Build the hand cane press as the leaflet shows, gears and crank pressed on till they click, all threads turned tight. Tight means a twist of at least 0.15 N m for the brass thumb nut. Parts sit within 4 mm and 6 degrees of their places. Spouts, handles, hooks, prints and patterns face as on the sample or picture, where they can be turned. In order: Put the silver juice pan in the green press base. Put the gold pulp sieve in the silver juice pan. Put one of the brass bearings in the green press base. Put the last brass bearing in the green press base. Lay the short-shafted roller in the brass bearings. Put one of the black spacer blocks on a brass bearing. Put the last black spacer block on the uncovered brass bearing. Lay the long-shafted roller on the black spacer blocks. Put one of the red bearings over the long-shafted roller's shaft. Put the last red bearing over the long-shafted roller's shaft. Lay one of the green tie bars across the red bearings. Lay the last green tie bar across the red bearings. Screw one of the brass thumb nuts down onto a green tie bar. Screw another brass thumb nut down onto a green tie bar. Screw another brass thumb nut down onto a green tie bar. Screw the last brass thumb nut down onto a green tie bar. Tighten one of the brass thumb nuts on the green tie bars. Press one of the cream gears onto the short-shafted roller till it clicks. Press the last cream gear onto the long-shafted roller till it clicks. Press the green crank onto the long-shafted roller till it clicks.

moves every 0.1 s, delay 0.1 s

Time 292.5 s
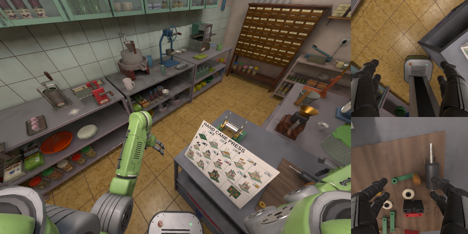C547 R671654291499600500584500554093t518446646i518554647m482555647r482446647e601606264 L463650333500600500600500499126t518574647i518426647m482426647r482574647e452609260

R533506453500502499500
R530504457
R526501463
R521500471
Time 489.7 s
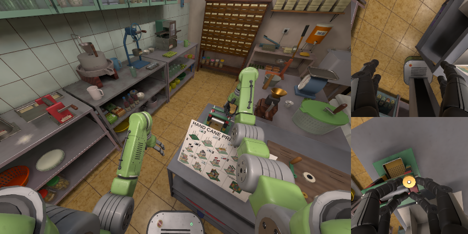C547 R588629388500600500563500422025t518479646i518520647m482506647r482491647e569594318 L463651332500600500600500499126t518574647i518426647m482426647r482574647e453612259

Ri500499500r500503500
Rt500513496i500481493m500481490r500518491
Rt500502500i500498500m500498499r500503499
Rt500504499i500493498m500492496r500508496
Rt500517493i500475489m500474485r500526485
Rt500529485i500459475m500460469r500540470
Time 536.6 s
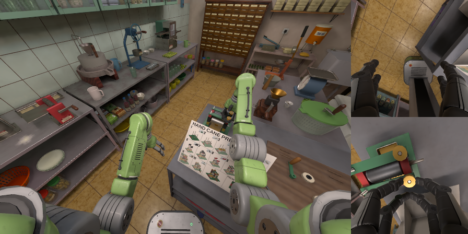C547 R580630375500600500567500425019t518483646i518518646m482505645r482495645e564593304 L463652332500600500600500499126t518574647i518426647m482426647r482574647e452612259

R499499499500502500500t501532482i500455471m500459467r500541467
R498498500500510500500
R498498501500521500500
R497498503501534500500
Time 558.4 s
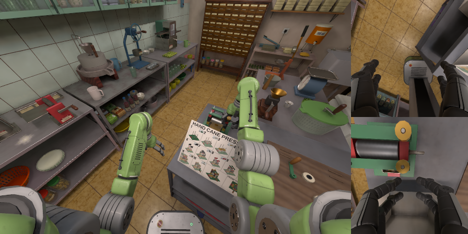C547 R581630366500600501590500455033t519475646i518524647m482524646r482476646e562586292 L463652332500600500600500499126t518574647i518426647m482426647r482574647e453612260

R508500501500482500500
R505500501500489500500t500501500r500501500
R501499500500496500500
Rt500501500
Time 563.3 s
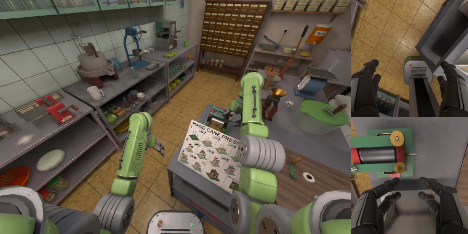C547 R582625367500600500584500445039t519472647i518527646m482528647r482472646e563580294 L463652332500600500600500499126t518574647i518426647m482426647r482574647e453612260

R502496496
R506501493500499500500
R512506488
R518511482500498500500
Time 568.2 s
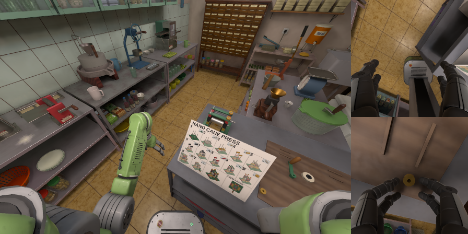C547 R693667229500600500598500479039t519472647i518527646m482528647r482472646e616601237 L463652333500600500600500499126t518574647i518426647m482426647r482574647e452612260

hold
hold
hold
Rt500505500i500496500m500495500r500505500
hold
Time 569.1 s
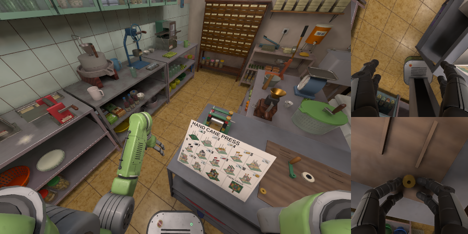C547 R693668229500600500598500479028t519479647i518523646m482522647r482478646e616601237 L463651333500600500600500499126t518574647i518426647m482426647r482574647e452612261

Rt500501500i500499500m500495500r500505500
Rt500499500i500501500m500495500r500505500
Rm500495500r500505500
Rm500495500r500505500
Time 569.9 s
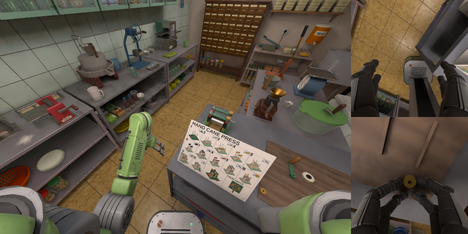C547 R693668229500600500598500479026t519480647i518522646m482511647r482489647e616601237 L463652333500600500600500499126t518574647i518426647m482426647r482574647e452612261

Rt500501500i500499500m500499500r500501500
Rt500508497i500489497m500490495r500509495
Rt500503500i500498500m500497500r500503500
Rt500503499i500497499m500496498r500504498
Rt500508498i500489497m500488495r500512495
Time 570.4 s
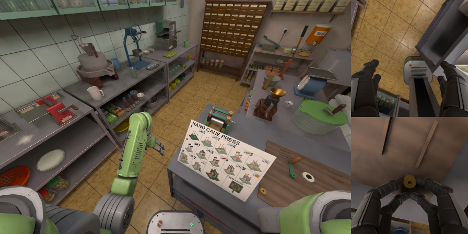C547 R693668229500600500598500479023t519482646i518521646m482506646r482493646e616601237 L463652333500600500600500499126t518574647i518426647m482426647r482574647e452612261

Rt500514494i500481492m500480489r500519489
R499497499t500515494i500478491m500478488r500522488
R499492499t500515494i500478491m500477488r500522488
R497486502t500515494
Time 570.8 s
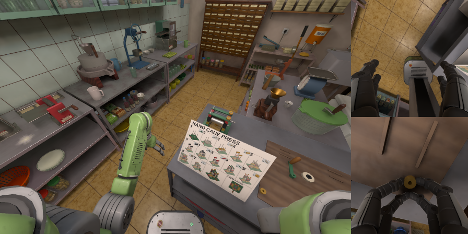C547 R693668229500600500598500479020t519483646i518519646m482505646r482495646e616601237 L463651333500600500600500499126t518574647i518426647m482426647r482574647e452612261

R495480508500499500500
R490480519500493500500
R483487533500483500500t500516493i500477491m500477486r500523487
R479492543500474500500m500476486r500524487
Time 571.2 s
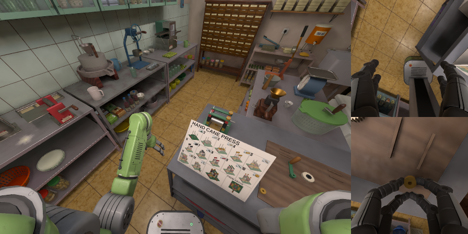C547 R691661233501600500599499483020t519484646i518519646m482505646r482494646e614601239 L463651333500600500600500499126t518574647i518426647m482426647r482574647e452612261

R479493546500467501500
R480492544500462501500e486509519
R481491540500460501500e488509517
R482490537500460501500e489506515
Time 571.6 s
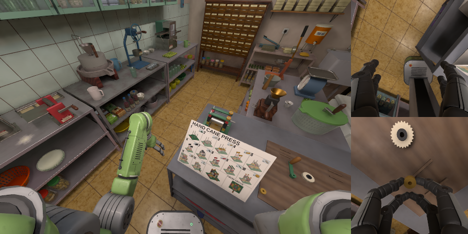C547 R683657252501600499596499529020t519484646i518519646m482505646r482494646e606605247 L463651333500600500600500499126t518574647i518426647m482426647r482574647e452612260

R484489534500460501500e491503514
R484489533501460501500e493502513
R485489532501460501500e493501513
R485489531500461501500e494500513
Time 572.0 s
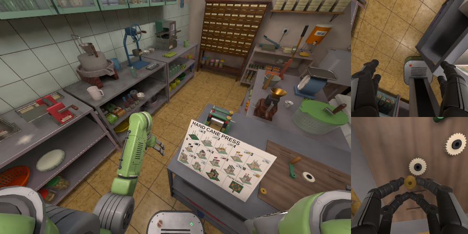C547 R677653266501600499568500573020t519484646i518519646m482505646r482494646e602607253 L463651333500600500600500499126t518574647i518426647m482426647r482574647e452612260

R486488530500461501500e495499513
R486488529500461501500e495496512
R486488528500461500500e495492512
R486488527500461500500
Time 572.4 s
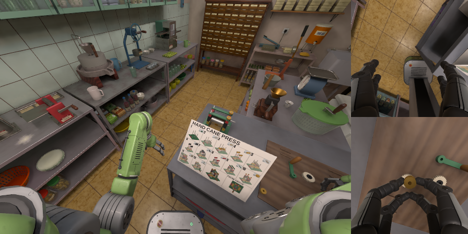C547 R670648281500600500508500600020t519484646i518519646m482505646r482494646e599607259 L463651333500600500600500499126t518574647i518426647m482426647r482574647e452612260

R486488527500461501500
R486488527500461501500
R486488528500461500500
R486488528501461500500
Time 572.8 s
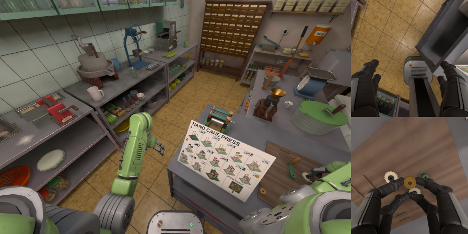C547 R665645293500600499452501587020t519484646i518519646m482505646r482494646e597606264 L463652333500600500600500499126t518574647i518426647m482426647r482574647e452613260

R487487527500461501500
R487487527500461500500
R486488527500461500500
R486488527500461500500
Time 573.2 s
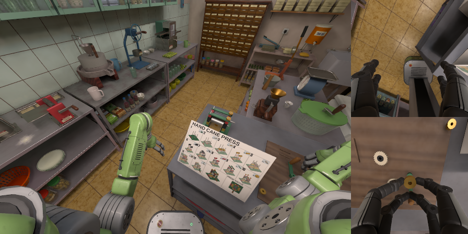C547 R659640305500600499411501546020t519484646i518519646m482505646r482494646e596604270 L463652333500600500600500499126t518574647i518426647m482426647r482574647e452613260

R486487528500461501500
R485488529500461501500
R485487529501461500500
R485487530501461500500
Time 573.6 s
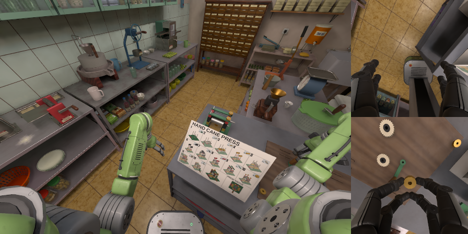C547 R654635316500600499400500495020t519484646i518519646m482505646r482494646e595600276 L463652333500600500600500499126t518574647i518426647m482426647r482574647e452613260

R484488531500461500500
R484488532500461500500
R483488534501461500500
R482489536501461500500
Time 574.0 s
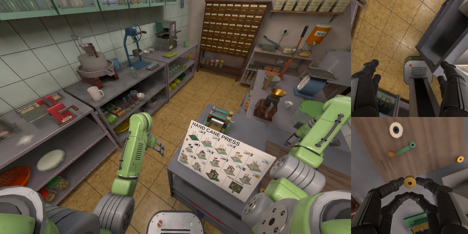C547 R648631330500600499419500441020t519484646i518519646m482505646r482494646e593595284 L463652333500600500600500499126t518574647i518426647m482426647r482574647e452613260

R481489539501461500500
R480490541501463500500
R479491543501466499500
R480493540501474499500
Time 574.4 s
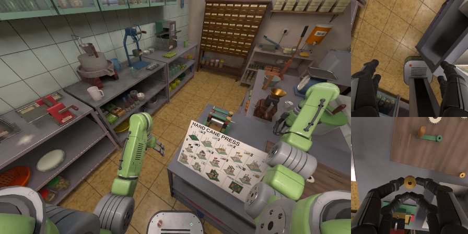C547 R639626349500600500472500404020t519484646i518519646m482505646r482494646e592591294 L463652332500600500600500499126t518574647i518426647m482426647r482574647e452613260

R483495533501485500500
R487497523501494500500
R492497514
R495498507
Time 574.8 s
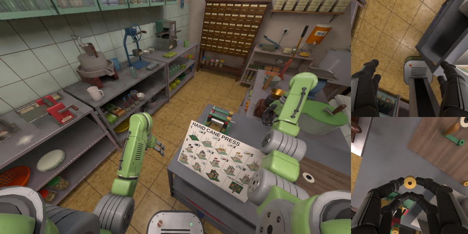C547 R632624364500600500498500400020t519484646i518519646m482505646r482494646e591588304 L463652332500600500600500499126t518574647i518426647m482426647r482574647e452613259

Re496478498
hold
hold
Re497478496
hold
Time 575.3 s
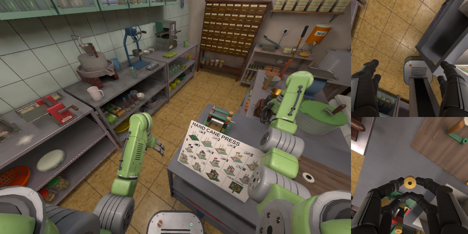C547 R631624366500600500498500400020t519484646i518519646m482505646r482494646e591588305 L463652332500600500600500499126t518574647i518426647m482426647r482574647e452613259

hold
B499499501
B497498511
B492496528
R498498498 B487494544
B485492551
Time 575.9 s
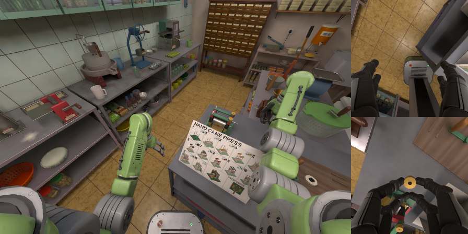C547 R631625366500600500498500400020t519484646i518519646m482505646r482494646e590588305 L463652332500600500600500499126t518574647i518426647m482426647r482574647e452613259

B487493547
B491495534
B495498517
B497497514
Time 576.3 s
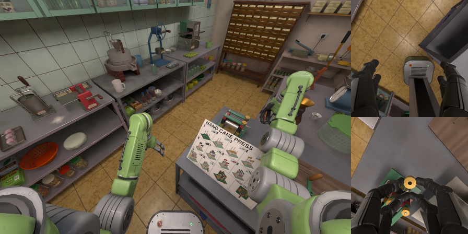C547 R631624366500600501498501400020t519484646i518519646m482505646r482494646e591588307 L463652333500600500600500499126t518574647i518426647m482426647r482574647e453613261

B495495526
B492491543
B491489551
B491490547
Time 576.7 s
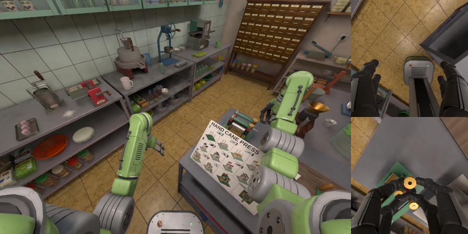C547 R631625366500600500498500400020t519484646i518519646m482505646r482494646e591588304 L463652332500600499600500499126t518574647i518426647m482426647r482574647e452613258

B493494532
B497497515
B498496515
B496492529
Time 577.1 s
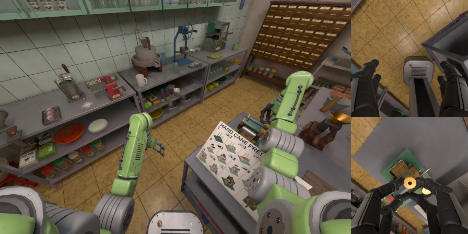C547 R631624366500600501498501400020t519484646i518519646m482505646r482494646e590588306 L463652333500600500600500499126t518574647i518426647m482426647r482574647e452613261

B494488545
B493486551
B494487546
B495492531
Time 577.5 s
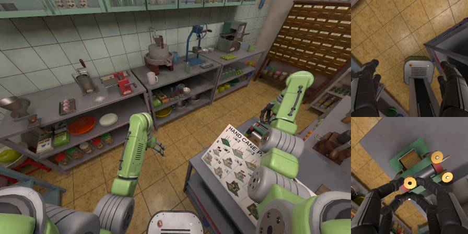C547 R631624366500600500498500400020t519484646i518519646m482505646r482494646e591588305 L463652332500600500600500499126t518574647i518426647m482426647r482574647e453613259

B498497513
hold
hold
hold
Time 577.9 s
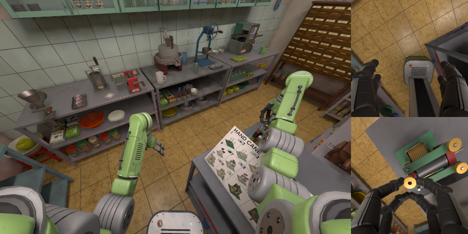C547 R631624366500600500498500400020t519484646i518519646m482505646r482494646e590588306 L463652333500600500600500499126t518574647i518426647m482426647r482574647e452613260

hold
hold
hold
hold
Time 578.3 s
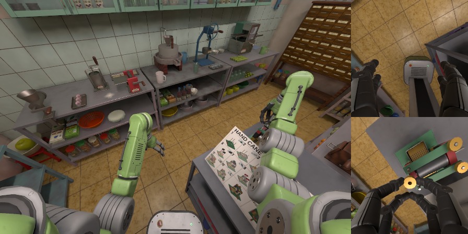C547 R631624366500600500498500400020t519484646i518519646m482505646r482494646e591588305 L463652332500600500600500499126t518574647i518426647m482426647r482574647e452613259

hold
hold
hold
hold
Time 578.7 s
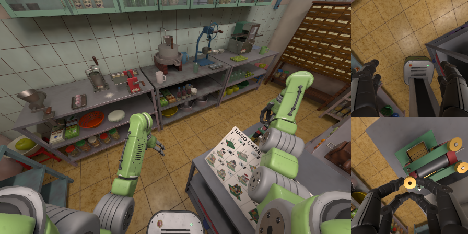C547 R631624366500600500498500400020t519484646i518519646m482505646r482494646e591588305 L463652332500600500600500499126t518574647i518426647m482426647r482574647e452613259

hold
hold
hold
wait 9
R502499499
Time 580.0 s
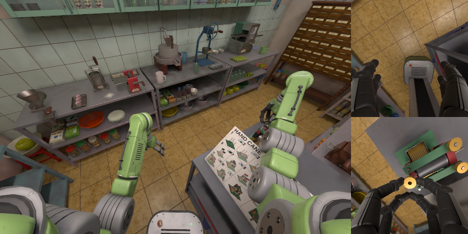C547 R631624366500600500498500400020t519484646i518519646m482505646r482494646e591588305 L463652332500600500600500499126t518574647i518426647m482426647r482574647e452613259

R506499499
R509500499500499501500
R511501500
R507503499
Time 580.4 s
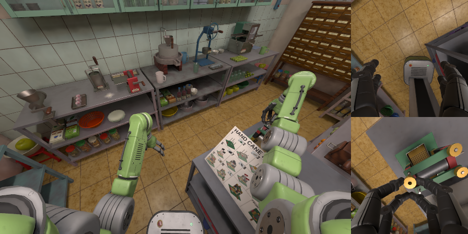C547 R635625366499600500499500400020t519484646i518519646m482505646r482494646e593587306 L463652332500600500600500499126t518574647i518426647m482426647r482574647e452613259

R501504499
R498505499
R498504499
R498505498
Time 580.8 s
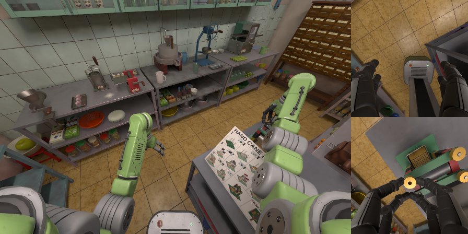C547 R636627367499600500499500400020t519484646i518519646m482505646r482494646e594588306 L463652332500600500600500499126t518574647i518426647m482426647r482574647e452613259

R499506498
R499506499
R499505499
hold
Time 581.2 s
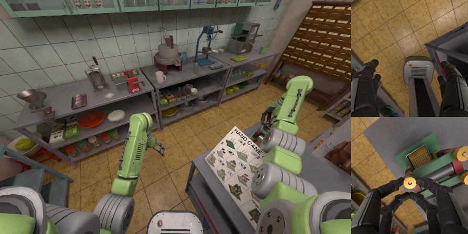C547 R636630366499600500499500400020t519484646i518519646m482505646r482494646e594590306 L463652332500600500600500499126t518574647i518426647m482426647r482574647e452613259

hold
hold
R499499500500510500500t500520491i500472487m500472482r500529482
R500499501500523500500t500529484i500459476m500460469r500540469
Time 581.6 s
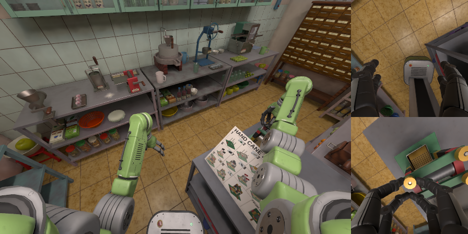C547 R636631367499600500497500400019t519484646i518519646m482505646r482495646e594590306 L463652332500600500600500499126t518574647i518426647m482426647r482574647e452613259

R501499503500535500500t500531482i500457473m500458465r500542466
R501499504500545500500t500532481i500457472r500542465
R503499504500552500500
R504499503500556500500t500531482m500458465
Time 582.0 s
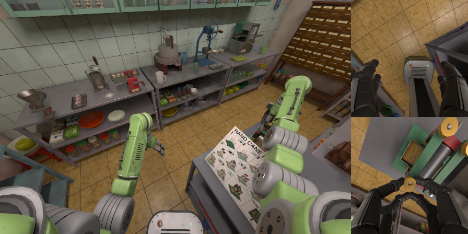C547 R637631368499600500444500417017t519485645i518518645m482504646r482495646e594587307 L463652332500600500600500499126t518574647i518426647m482426647r482574647e452613259

R505499502500557500500i500456472
R506499501500557500500
R506499499500557500500
R506499498500557500500
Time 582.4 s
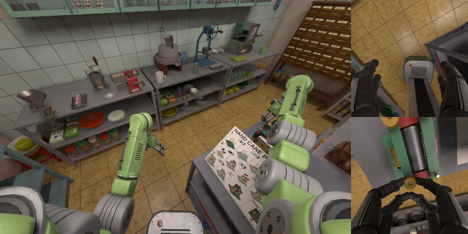C547 R640631370499600500401499488017t519485645i518518645m482504646r482495646e595580308 L463652332500600500600500499126t518574647i518426647m482426647r482574647e452613260

R506499497500557500500
R505499495500557500500e503492499
R504499494500557500500e502498499
R504499493500557500500e502503498
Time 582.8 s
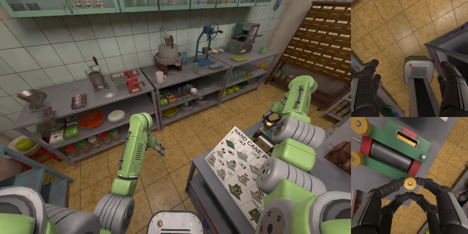C547 R642631369499600500426499567017t519485645i518518645m482504646r482495646e597576307 L463652332500600500600500499126t518574647i518426647m482426647r482574647e452613260

R502499492500557500500e501503497
R501499492500557500500e500504497
R499499491500558500500e499503495 Le500501501
R498499491500558500500e498505496
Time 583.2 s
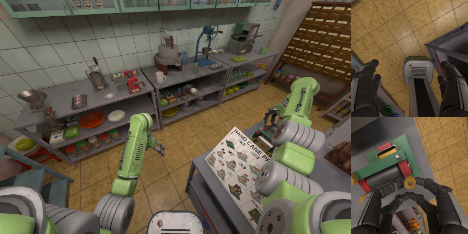C547 R643632366499600500501500600017t519485645i518518645m482504646r482495646e597577305 L463653332500600500600500499126t518574647i518426647m482426647r482574647e453613260

R496499492500557500500e497505496 Le500502501
R495499493500557500500
R494499494500558501500e497504497
R493499495500557501500e497507498
